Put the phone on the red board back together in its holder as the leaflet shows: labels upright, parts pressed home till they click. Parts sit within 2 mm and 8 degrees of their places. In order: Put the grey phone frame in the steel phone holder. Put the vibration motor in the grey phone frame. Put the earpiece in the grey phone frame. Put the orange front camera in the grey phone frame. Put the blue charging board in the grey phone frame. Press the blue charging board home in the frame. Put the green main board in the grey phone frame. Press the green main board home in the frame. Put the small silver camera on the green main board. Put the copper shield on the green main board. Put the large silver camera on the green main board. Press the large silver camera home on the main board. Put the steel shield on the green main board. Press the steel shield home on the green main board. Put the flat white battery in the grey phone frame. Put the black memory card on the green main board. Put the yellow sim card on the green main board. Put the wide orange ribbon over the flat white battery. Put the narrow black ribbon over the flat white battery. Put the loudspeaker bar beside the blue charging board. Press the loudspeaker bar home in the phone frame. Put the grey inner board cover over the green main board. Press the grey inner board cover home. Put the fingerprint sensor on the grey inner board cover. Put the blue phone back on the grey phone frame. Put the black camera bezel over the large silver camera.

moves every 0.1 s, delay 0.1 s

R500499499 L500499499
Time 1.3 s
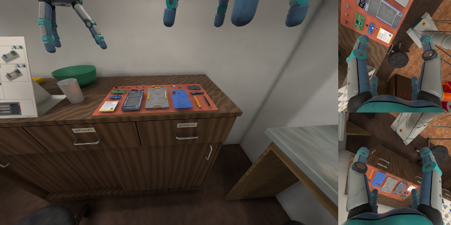C537 R518496296501600499402501522126t500427623i572500623m500572623r428500623e586456280 L438507338500600501598500479126t500573623i573500623m500427623r427500623e381465296

B504500503
B514500510
B527501520
R500500504 B539501530
L499501504 B548501537
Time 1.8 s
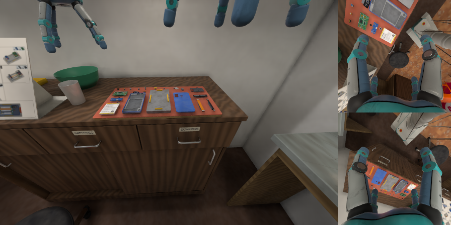C537 R519496298501600500402501521126t500427623i572500623m500572623r428500623e587456281 L439507340500600501598500480126t500573623i573500623m500427623r427500623e382465297

L499499500 B556502543
B561504543
B562505539
B560506534
R499499500 B553506526
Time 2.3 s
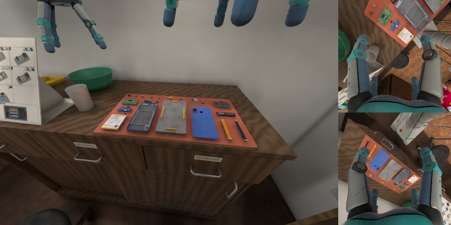C537 R517499298501600499402501521126t500427623i572500623m500572623r428500623e586458277 L436509338500600501598500480126t500573623i573500623m500427623r427500623e380467294

R499498497 B543507514
L500497496 B532508500
B518509489
R500498496
hold
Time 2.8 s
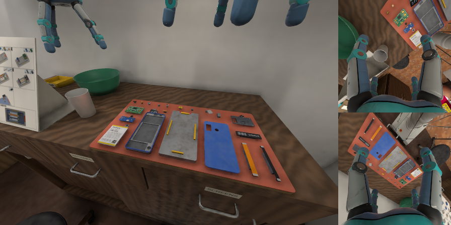C538 R517497296501600499403501523126t500427623i572500623m500572623r428500623e585457278 L439508339500600500597500478126t500573623i573500623m500427623r427500623e380466295

hold
hold
hold
hold
hold
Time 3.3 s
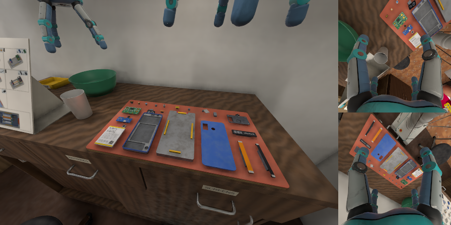C537 R517497296501600499403501522126t500427623i572500623m500572623r428500623e585457279 L438508339500600500598500479126t500573623i573500623m500427623r427500623e380466296

hold
hold
hold
Li501500500r499500500 B500500500
Li507500497r493500497
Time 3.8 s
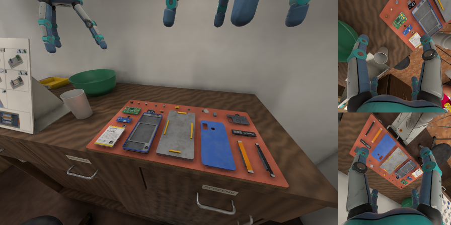C537 R517497296501600499403501522126t500427623i572500623m500572623r428500623e585457279 L438508338500600501598500479126t500573623i573500623m500427623r427500623e380466296

Li513500493r487500493
Li519500488r481500488
hold
Li511500492r489500492
Li506500495r494500495
